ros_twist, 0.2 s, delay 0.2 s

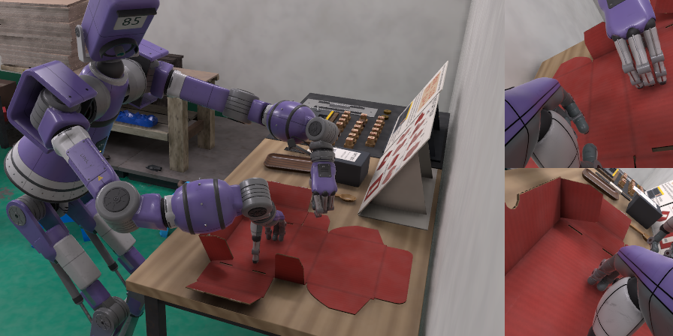R 585 -95 15, 1 2 -100, 2 100 2, 91, tips 15 -8 124, 21 98 126, 4 97 124, -12 99 122. L 676 56 49, 1 -2 -100, -40 91 -2, 7, tips 18 -31 106, 18 -63 107, 6 -43 73, -10 -40 65. Base. Camera 940 -1153 764, -31 85 -43, 93 36 4

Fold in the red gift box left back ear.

right_twist: {linear: {x: 0.000, y: 0.000, z: 0.000}, angular: {x: 0.00, y: 0.00, z: 0.00}}
right_gripper: {position: 0.087}
right_thumb: {thumb_x: 0.000, thumb_y: 0.000, thumb_z: 0.000}
right_index: {index_x: 0.000, index_y: 0.000, index_z: 0.000}
right_middle: {middle_x: 0.000, middle_y: 0.000, middle_z: 0.000}
right_ring: {ring_x: 0.000, ring_y: 0.000, ring_z: 0.000}
left_twist: {linear: {x: 0.002, y: 0.000, z: 0.001}, angular: {x: 0.00, y: 0.00, z: 0.00}}
left_gripper: {position: 0.004}
left_thumb: {thumb_x: 0.000, thumb_y: -0.003, thumb_z: 0.007}
left_index: {index_x: 0.001, index_y: 0.003, index_z: 0.009}
left_middle: {middle_x: 0.000, middle_y: 0.001, middle_z: 0.010}
left_ring: {ring_x: 0.000, ring_y: 0.000, ring_z: 0.006}
cmd_vel: {linear: {x: 0.000, y: 0.000}, angular: {z: 0.00}}
